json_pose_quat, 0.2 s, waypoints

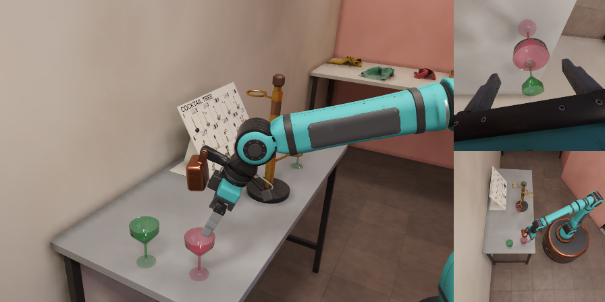R 495 414 175, 30 27 -91, -68 73 -1, 100. Camera -118 902 707, 69 -59 -42, -64 -77 4
{"arm": {"position": [0.495, 0.414, 0.175], "rotation": [0.195, -0.360, 0.909, 0.073], "gripper": 0.100}}

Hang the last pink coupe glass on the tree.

{"arm": {"position": [0.496, 0.421, 0.163], "rotation": [0.191, -0.375, 0.904, 0.078]}}
